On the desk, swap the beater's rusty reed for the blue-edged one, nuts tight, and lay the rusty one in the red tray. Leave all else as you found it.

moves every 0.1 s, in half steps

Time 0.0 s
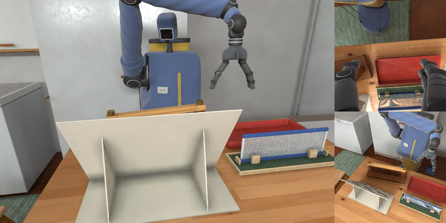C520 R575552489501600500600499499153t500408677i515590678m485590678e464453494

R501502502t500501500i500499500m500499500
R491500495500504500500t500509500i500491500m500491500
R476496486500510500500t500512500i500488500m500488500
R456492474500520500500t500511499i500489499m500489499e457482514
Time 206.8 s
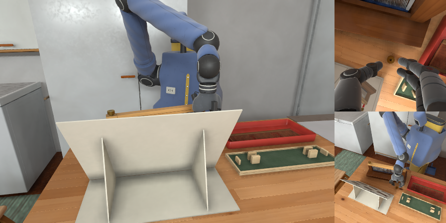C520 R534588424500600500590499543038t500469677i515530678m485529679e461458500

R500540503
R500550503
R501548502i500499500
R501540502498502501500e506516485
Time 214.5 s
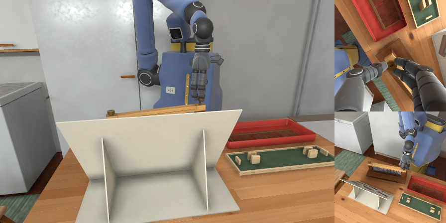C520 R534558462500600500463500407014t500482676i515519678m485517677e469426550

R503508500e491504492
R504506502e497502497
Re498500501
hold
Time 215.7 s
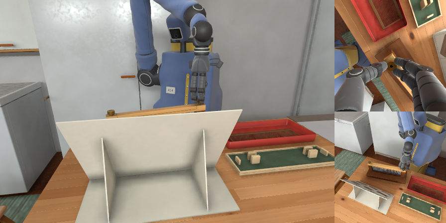C520 R534560462500600500462500408014t500481676i515519677m485517677e466427546

R507504502500542500500
R507504502500582500500e471512475
R507504499500598500500
R508504501500602500500
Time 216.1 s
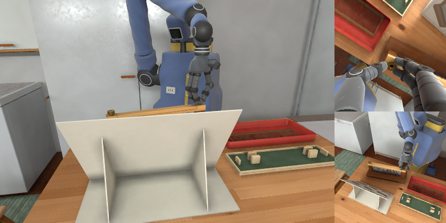C520 R534560462500600500416500445014t500482676i515519677m485517677e460430541

R506504501500602500500e468518467
R506504501501602502500
R506504501501602502500
R506504501500600500500
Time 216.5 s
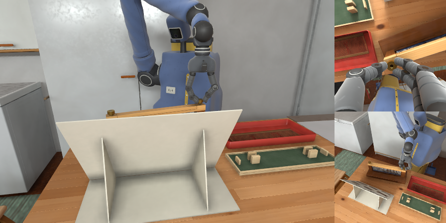C520 R535560461501600500402501520014t500482676i515519677m485517677e453434533

R506504501498600501500e472522469
R506504501498600501500
R506504501500602500500e477524469
R504504502500602500500
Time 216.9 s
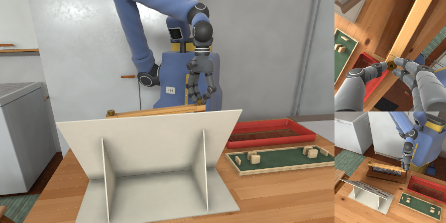C520 R534560461501600499444501583014t500482676i515519677m485517677e447439526

R504504502501600502500m500490497
R504506502501602502500e479526468
R504504502500602500500
R505504503500600500500e480524473
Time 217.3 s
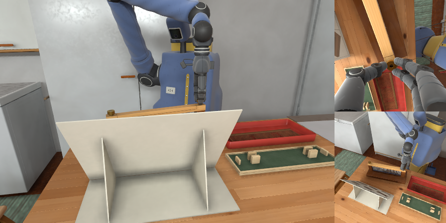C520 R534560461501600500517500598014t500481676i515518677m485516677e442445520

R505506503500596500500
R505504503500596500500
R504504502500598500500e486524473
R504504502501598502500t500516494m500493497
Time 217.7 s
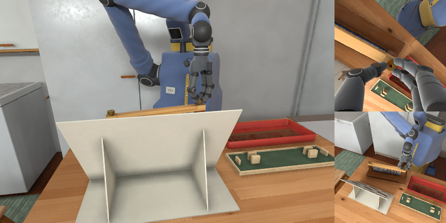C520 R533560461501600499573500568014t500480676i515518677m485515677e437450514

R504504505501598502500
R504504505498596501500e488524479
R504506505498596501500
R504504505500596500500e491522479
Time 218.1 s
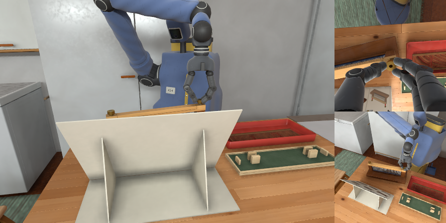C520 R533560461500600499600500492014t500480676i515517677m485515677e435456508

R505504503500596500500
R505506506500596500500e492522478
R505506506500598500500e492522478
R507504505501588502500e495522481
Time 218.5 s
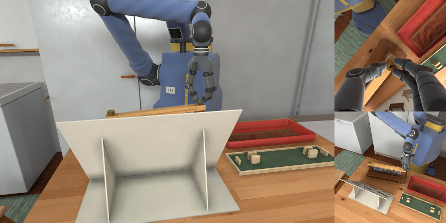C520 R533560461500600500569500428014t500480676i515517677m485516677e433460504

R505504503501552502500e498514488
R505504503500516500500
hold
R505504503500500500500
Rt500512496i500492497m500494498
